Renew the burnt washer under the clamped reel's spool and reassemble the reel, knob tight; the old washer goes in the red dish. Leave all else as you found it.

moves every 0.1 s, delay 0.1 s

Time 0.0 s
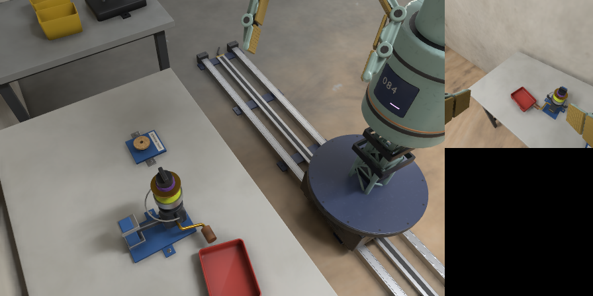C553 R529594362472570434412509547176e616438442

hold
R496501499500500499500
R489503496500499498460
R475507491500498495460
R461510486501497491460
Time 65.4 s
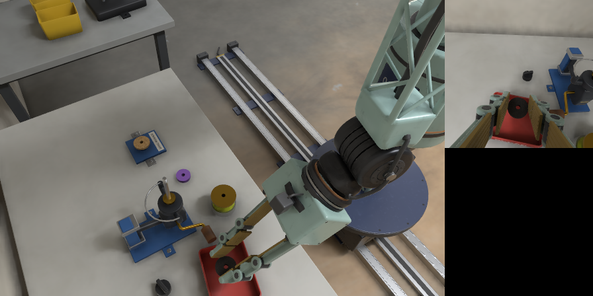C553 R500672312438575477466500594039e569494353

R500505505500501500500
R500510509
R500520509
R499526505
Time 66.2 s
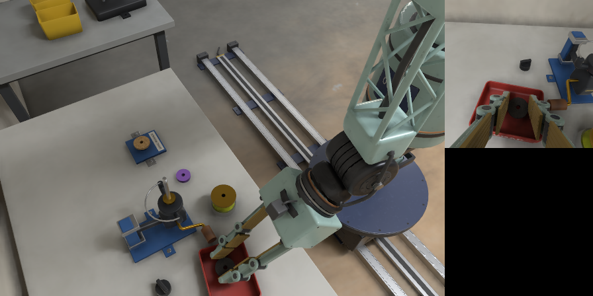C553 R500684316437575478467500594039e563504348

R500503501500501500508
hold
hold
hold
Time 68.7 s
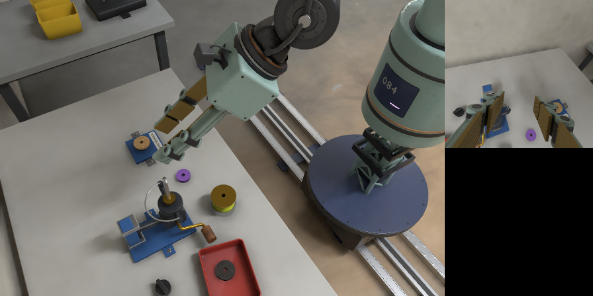C553 R470635361434575496494501600062e569466395

R469516547501507501500
R470521544501507501500
R472527543501507501500
R474533540501507501500
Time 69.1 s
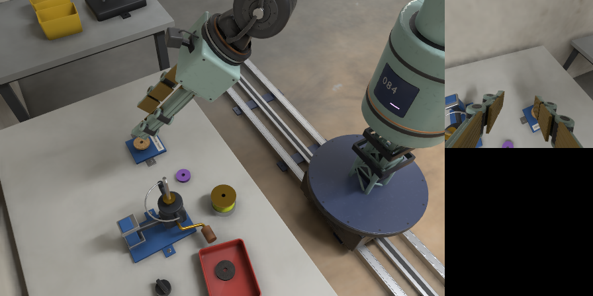C553 R458642380434575502504501600062e557470402

R477540535501506501500
R480545529501506501500
R485548521501505501500
R490548514501504501500
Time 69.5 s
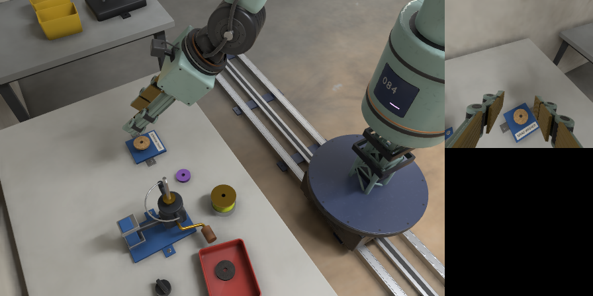C553 R448661395435575508512500599062e537485404

R496538507500503501500
R499526502500502501500
R501511499
hold
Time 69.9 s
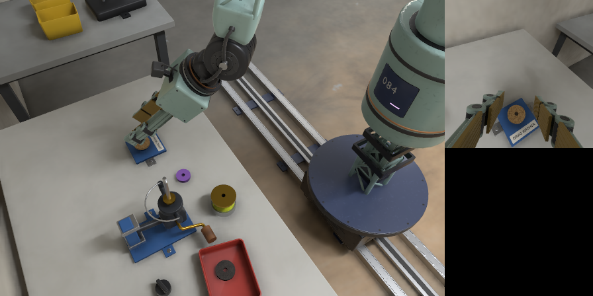C553 R447672397434575510515500599062e530494402

hold
hold
R500508500
R500516501
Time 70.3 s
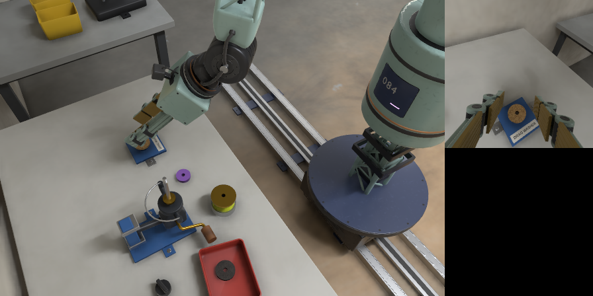C553 R447673397434575510515500599062e529495401

R499522500
R500523500
R500516500
R500509500
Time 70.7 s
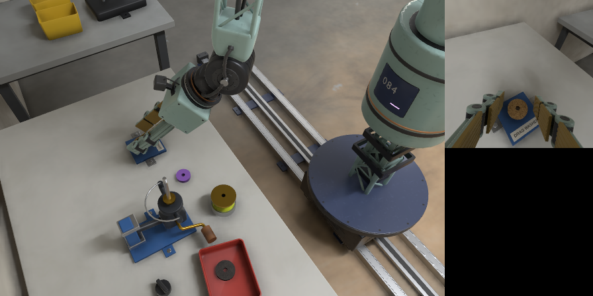C553 R446682397434575510515500599062e524503398

R500502500
hold
hold
R500500500500500500460
R500500500500500500460
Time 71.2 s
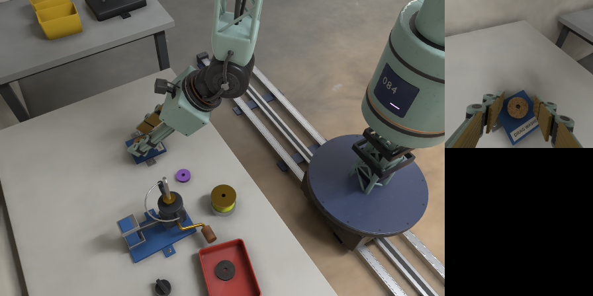C553 R446683397434575510515500599062e523503398

R500500500500500500460
R500500500500500500460
R500500500500500500460
R500500500500500500490
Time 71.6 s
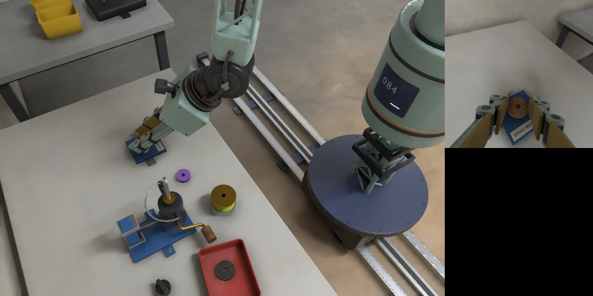C553 R446683397434575510515500599040e523503398

R500496500500500500490
R500489500500500500490
R500483500
R500482500
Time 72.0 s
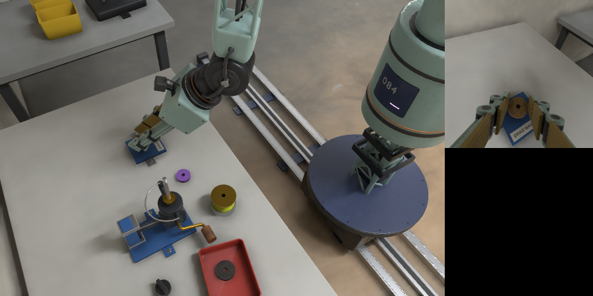C553 R446680397434574510515500599040e524502399

R500487500
R500493500
hold
hold
